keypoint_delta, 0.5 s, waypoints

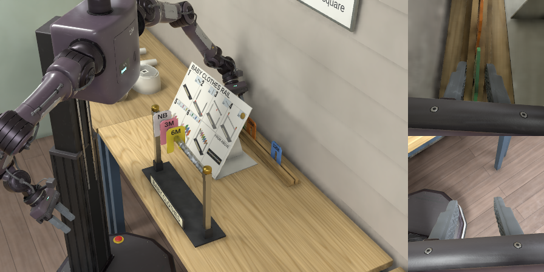R -420 1253 1356, 64 77 -4, -6 0 -100, 46. L 162 1332 2149, 31 72 -62, -90 0 -45, 24. Base. Camera 1430, 0 56 83, 100 0 0

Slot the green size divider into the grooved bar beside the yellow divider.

R500500500 L500500500506500502495501497 B500500500
